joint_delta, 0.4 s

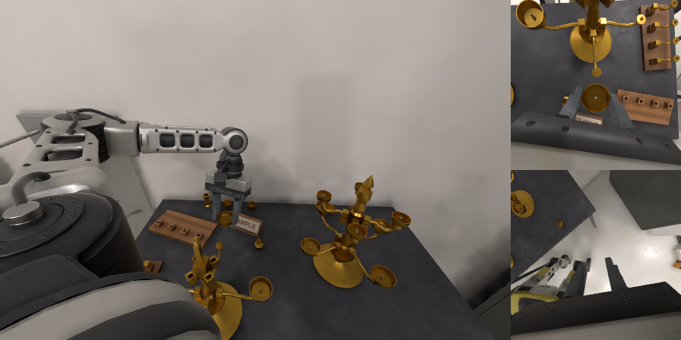R joints 128 79 -96 125 109 -100 29, 334 -299 368, 19 7 -98, 35 -94 0, 35. L joints 86 87 -97 109 101 -93 -132, 291 398 165, -30 -15 -94, -45 90 0, 47. Torso joints 464. Base. Head 48 33. Camera 100 66 558, 56 62 -54, 74 -67 0

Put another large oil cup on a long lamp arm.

L484532501614468495462490 B500500500 E499500
